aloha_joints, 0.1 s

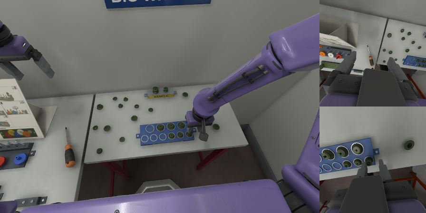R joints 147 7 15 133 -34 -25 53, 363 -182 65, 0 0 -100, 1 -100 0, 36. L joints 151 -4 -27 86 41 -83 -5, 521 387 292, 0 0 -100, 0 -100 0, 94. Torso joints 733. Base. Head -6 57. Camera 120 -6 636, 55 -6 -83, -10 -99 0
[2.640, -0.068, -0.469, 1.508, 0.707, -1.442, -0.081, 1.00, 2.572, 0.123, 0.255, 2.314, -0.600, -0.433, 0.930, 0.38, 0.733, 0.000, 0.000, 0.000, -0.100, 0.988]

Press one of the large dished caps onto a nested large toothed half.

[2.638, -0.068, -0.468, 1.506, 0.707, -1.442, -0.080, 1.00, 2.611, 0.282, 0.098, 2.299, -0.650, -0.495, 0.789, 0.46, 0.733, 0.000, 0.000, 0.000, -0.101, 0.988]
